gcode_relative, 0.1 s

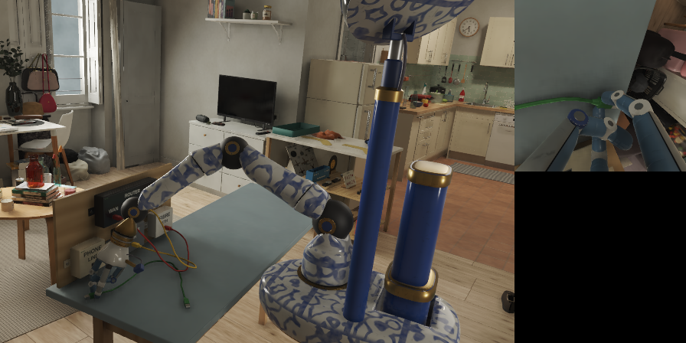R 623 300 15, 19 37 -91, 41 81 42, 20, tips 0 28 102, 12 4 148, -13 5 148. Base. Camera -215 1099 710, 41 -87 -27, -89 -44 8

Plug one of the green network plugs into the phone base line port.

G91 G1 X-0.4 Y-0.5 Z0.9 A0.0 B0.0 C0.0 S5.9
M100 (index) 0.4 2.5 0.3
M100 (middle) 0.0 1.9 -0.2
